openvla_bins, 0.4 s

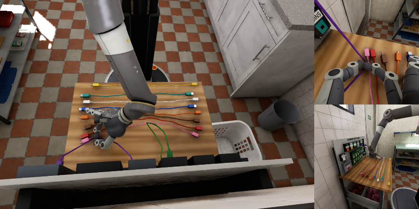R -249 131 740, -73 49 48, -29 -86 43, 0, tips 0 -22 175, 30 117 164, 0 0 170, -30 119 162. Camera 1565, 11 -47 -88

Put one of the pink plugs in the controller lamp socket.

128 128 128 128 128 128 77 128 128 128 128 131 125 128 144 130 128 133 123
